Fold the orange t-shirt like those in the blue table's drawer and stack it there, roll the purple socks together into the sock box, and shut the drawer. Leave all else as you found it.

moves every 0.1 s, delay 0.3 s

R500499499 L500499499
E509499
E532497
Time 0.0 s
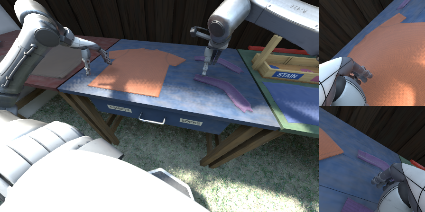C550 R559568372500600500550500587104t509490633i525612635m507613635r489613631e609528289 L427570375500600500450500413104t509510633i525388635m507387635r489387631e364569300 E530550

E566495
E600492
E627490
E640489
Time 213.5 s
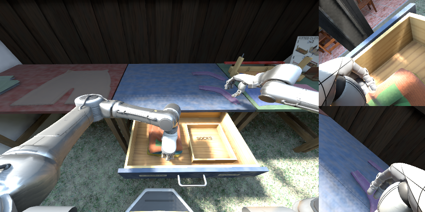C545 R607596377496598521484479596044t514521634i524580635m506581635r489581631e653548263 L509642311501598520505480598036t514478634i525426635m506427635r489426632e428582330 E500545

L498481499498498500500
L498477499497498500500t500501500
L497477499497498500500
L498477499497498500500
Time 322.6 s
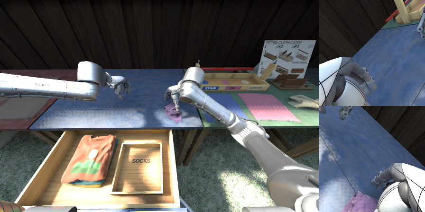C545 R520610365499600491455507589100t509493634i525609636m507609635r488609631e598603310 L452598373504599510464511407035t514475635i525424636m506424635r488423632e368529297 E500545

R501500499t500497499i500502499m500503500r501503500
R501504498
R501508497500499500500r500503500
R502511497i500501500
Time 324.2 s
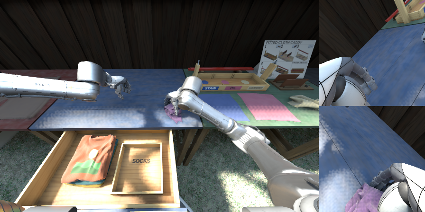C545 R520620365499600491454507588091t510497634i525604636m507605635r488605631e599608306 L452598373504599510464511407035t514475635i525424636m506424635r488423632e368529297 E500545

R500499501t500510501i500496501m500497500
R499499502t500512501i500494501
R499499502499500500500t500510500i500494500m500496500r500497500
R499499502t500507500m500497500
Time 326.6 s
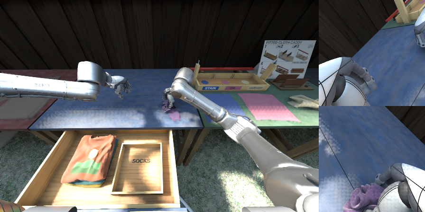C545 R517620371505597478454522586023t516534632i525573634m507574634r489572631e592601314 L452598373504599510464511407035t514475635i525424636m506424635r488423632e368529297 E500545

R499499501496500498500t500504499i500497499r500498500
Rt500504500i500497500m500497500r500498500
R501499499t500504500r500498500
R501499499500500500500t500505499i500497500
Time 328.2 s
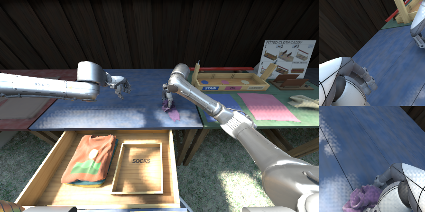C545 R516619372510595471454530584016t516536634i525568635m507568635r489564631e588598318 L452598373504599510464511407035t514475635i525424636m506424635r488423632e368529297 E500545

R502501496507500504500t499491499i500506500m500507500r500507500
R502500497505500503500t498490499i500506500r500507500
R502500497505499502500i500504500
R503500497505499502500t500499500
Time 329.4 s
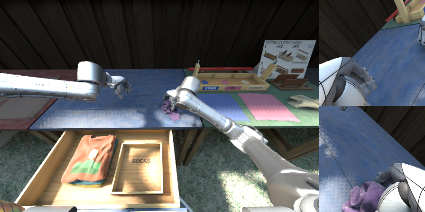C545 R517620370496600497452500588050t513518634i525584635m507584635r489585632e598609306 L452598373504599510463511407035t514475635i525424636m506424635r488423632e368529297 E500545

R502499497501500501500
R502499496502500501500t499496500i500504500m500504500r500504500
R502499496t499493500i500508500m500507500r500507500
R502499496501499500500t499491500i500510500m500509500r500509500
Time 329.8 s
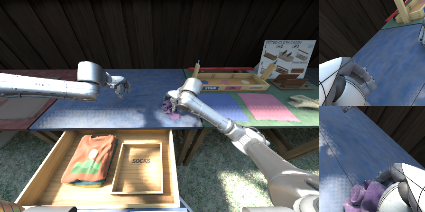C545 R518620369495600499451499587057t513514634i525587635m507587635r489588632e599609304 L452598373504599510463511408035t514475635i525424636m506424635r488423632e368529297 E500545

R503499496501499500500
R503499496501499501500i500503500
R502498497
R502498497501500501500r500501500
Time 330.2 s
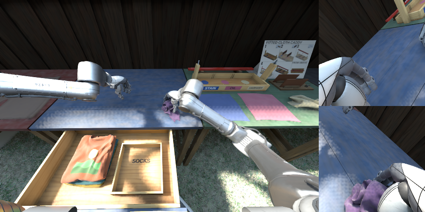C545 R519620368494600501451496587069t512508634i525594636m507594635r489594632e601610303 L452598373504599510463511408035t514475635i525424636m506424635r488423632e368529297 E500545

R502498496502500501500
R503499496502499501500t499496500i500504500m500504500r500504500
R503499497t499493500i500507500m500508500r500507500
R503499497501499501500t499492500i500508500m500508500r500508500
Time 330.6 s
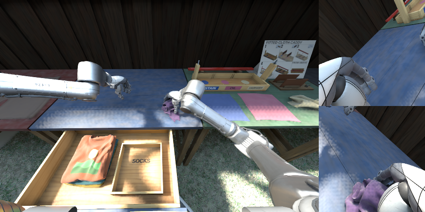C545 R519620367493600502450495586076t511505634i525597635m507597635r489597632e602611302 L452598373504599510463511407035t514475635i525424636m506424635r488423632e368529297 E500545

R502498496502500501500
R502498496502500501500
R502498496
R502498497501499501500
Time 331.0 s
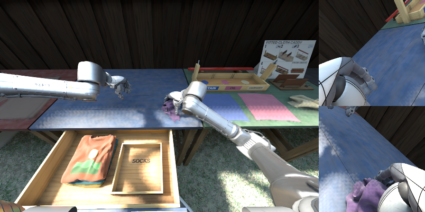C545 R520619366492600504449492586089t510499634i525604636m507604635r489604632e604612300 L452598373504599510463511407035t514475635i525424636m506424635r488423632e368529297 E500545

R502498497502499501500
hold
R502499498
hold
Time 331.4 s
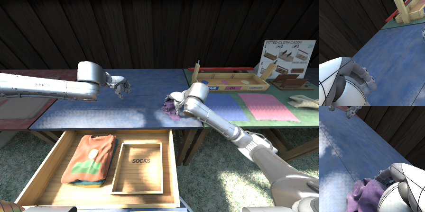C545 R521619365491599506449490585093t510496634i525606636m507605635r489606632e605612298 L452598373504599510463511408035t514475635i525424636m506424635r488423632e368529297 E500545

hold
hold
hold
R501499501 B499501500
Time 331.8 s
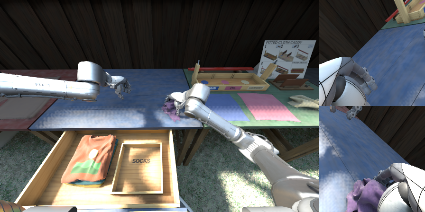C545 R521619365490599507448489585093t510496634i525606636m507605635r489606632e605613297 L452598373504599510464511407035t514475635i525424636m506424635r488423632e368529297 E500545

R502499503 B497502500
R503499504 B495503500
R504499506 B492503500
R505499508 B490504500
R506499510 B489505500
R506499512 B488507500
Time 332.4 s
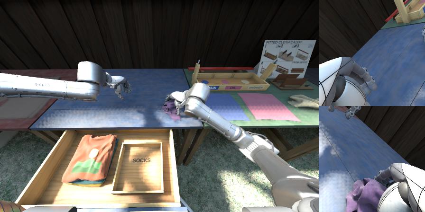C545 R522619366490599507448489585093t510496634i525606636m507605635r489606632e606612297 L452598373504599510463510407035t514475635i525424636m506424635r488423632e368529297 E500545

R506499513 B486507500
R506499513 B486507500
R508498513 B486507500
R508499513 B486507500
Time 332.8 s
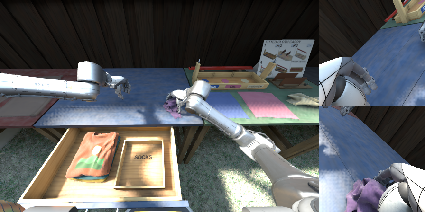C545 R524619371490599507448489585093t510496634i525606636m507605635r489606632e606611299 L452598373504599510464511407035t514475635i525424636m506424635r488423632e367529297 E500545

R507500513 B486507500
R506499512 B487507500
R506499511 B488506499
R505499509 B490505499
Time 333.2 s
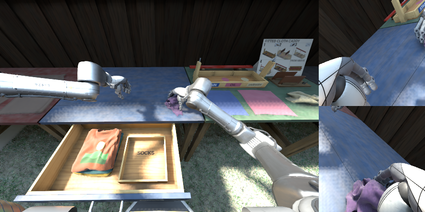C545 R527619376490599507448489585093t510496634i525606636m507605635r489606632e607609300 L452598373504599510463511407035t514475635i525424636m506424635r488423632e368529297 E500545

R505499507 B492504500
R504499505 B494503500
R503499503 B496502500
hold
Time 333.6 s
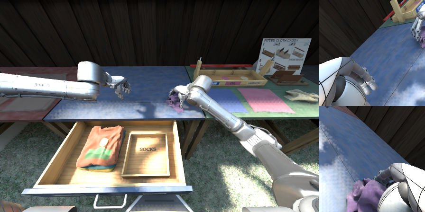C545 R529619381490599507448489585093t510496634i525606636m507605635r489606632e607607302 L452598373504599510464511408035t514475635i525424636m506424635r488423632e368529297 E500545

hold
hold
R503490497506502504500
R504482494512504507500t500501500i500499500m500499500r500499500
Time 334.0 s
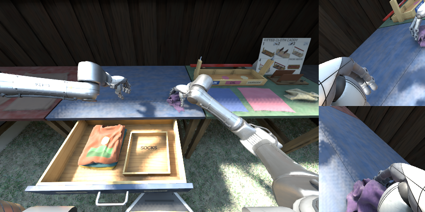C545 R530619383490599507448489585093t510496634i525606636m507605635r489606632e607606302 L452598373504599510464511408035t514475635i525424636m506424635r488423632e368529297 E500545

R502480494512504508500t500505501i500498500r500496500
R496484496509503506500t500509501i499496501m500497500r500494500
R493487498508502505500t500501500i499500500m499500500r500500499
R492488499508502504500i500500499m500499500r500502500
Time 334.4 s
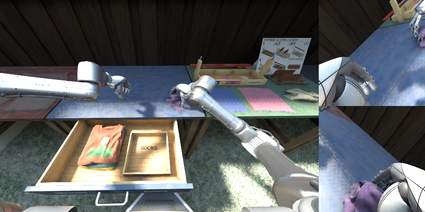C545 R531615382486598515452479585093t510496634i525606636m507605635r489606632e609609298 L452598373504599510463510408035t514475635i525424636m506424635r488423632e368529297 E500545

R490491499507502504500i500501499
R488495500506502504500
R487497501506503503500
R488497502506503503500
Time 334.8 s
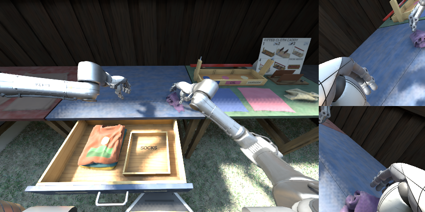C545 R528609382479594528457465583088t510500634i524604636m506604635r489604631e607614295 L452598373504599510464510407035t514475635i525424636m506424635r488423632e368529297 E500545

R492498501505502502500
hold
hold
hold
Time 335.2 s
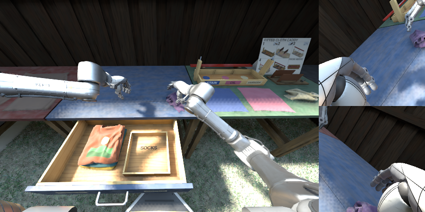C545 R523607383476590537462456581089t510499634i524604635m507603635r489605632e601618294 L452598373504599510464511407035t514475635i525424636m506424635r488423632e368529297 E500545

R497502501
R494506503
R493508505
R494508505
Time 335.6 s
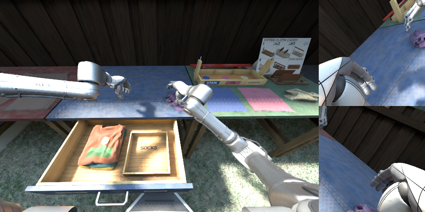C545 R522607384476589539462454581089t510499634i524604635m507603635r489605632e600620293 L452598373504599510463511408035t514475635i525424636m506424635r488423632e368529297 E500545

R496507503
R498506501
R500506500
R501506500
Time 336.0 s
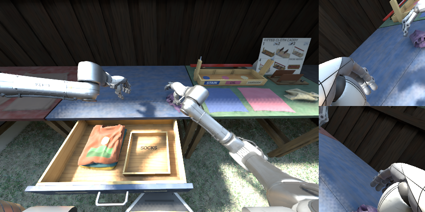C545 R519611386476589539462455581089t510499634i524604635m507603635r489605632e598621294 L452598373504599510464511407035t514475635i525424636m506424635r488423632e368529297 E500545

R501505500
hold
R500501499
R501501499
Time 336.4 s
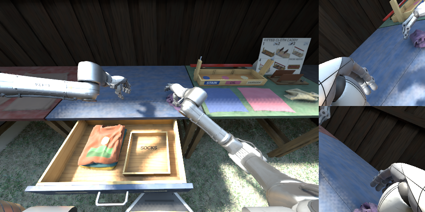C545 R519614387476589539462455581089t510499634i524604635m507603635r489605632e597622293 L452598373504599510463511408035t514475635i525424636m506424635r488423632e368529297 E500545

R502501496
R504500493
R505500492
R505499492
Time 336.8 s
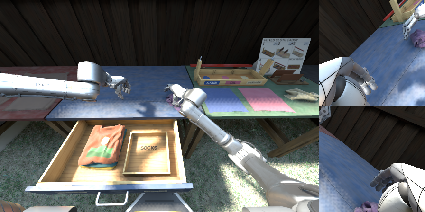C545 R519615387476589539462455581089t510499634i524604635m507603635r489605632e597622292 L452598373504599510464511407035t514475635i525424636m506424635r488423632e368529297 E500545

R505499491
R506499491
R506499490
R505499490
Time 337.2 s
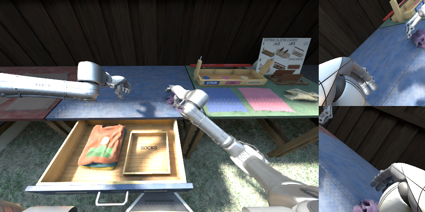C545 R521615384476589539462454581088t510499634i524604635m507603635r489605632e598623290 L452598373504599510463511408035t514475635i525424636m506424635r488423632e368529297 E500545

hold
R502499497
hold
hold
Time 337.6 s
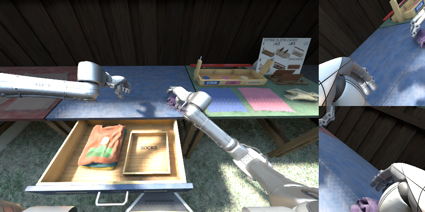C545 R523615380476589539463454581089t510499634i524604635m507603635r489605632e601624287 L452598373504599510463511408035t514475635i525424636m506424635r488423632e368529297 E500545

R500494500498499499500t500501500i500498500m500498500r500499500
R500489500496499498500t500503500i500497501m500499500r500495500
R502486497494499497500t500508501i500494501m500498500r500493500
R503487492492499496500t500501500i500496500m500498500r500499500
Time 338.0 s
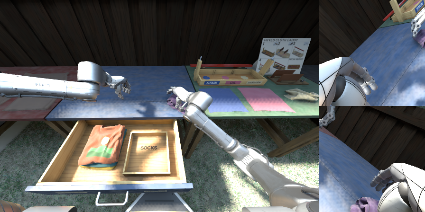C545 R523615380476589539462454581089t510499634i524604635m507603635r489605632e601624287 L452598373504599510464511407035t514475635i525424636m506424635r488423632e368529297 E500545

R504488490492498496500t500503500i500497500m500495500r500498500
R505489491492498496500t501503499i500497499m500494500r500496500
R507492491492498496500t501507500i500494500m500492500r500491500
R509494490492498496500t501509500i500491500m500490500r500490500
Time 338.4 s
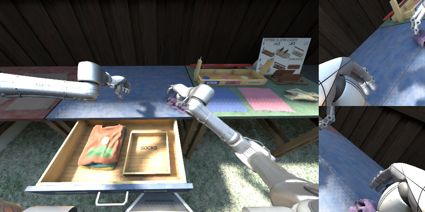C545 R524610378479593530459464584080t511503634i524598636m507601635r489600632e603618293 L452598373504599510463511407035t514475635i525424636m506424635r488423632e368529297 E500545

R510496489492498496500t501504500i501494500m500495500r500495500
R511497489492499495500t501503500i500495500m500495500r500495500
R511497490492499495500t501503500i500497500m500497500
R510496490493498496500t500502500i500498500m500499500
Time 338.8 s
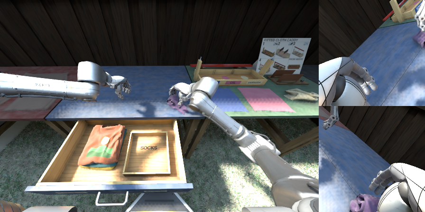C545 R527607374484597518455476586064t512511634i524591635m507591635r489591632e606612298 L452598373504599510463511408035t514475635i525424636m506424635r488423632e368529297 E500545

R510497490493498496500t500507500i500496500m500498500
R510497490493498496500t500501500i500499500m500499500
R507497493495499498500t500503500i500498500m500498500
Rt500498500i500501500m499500500
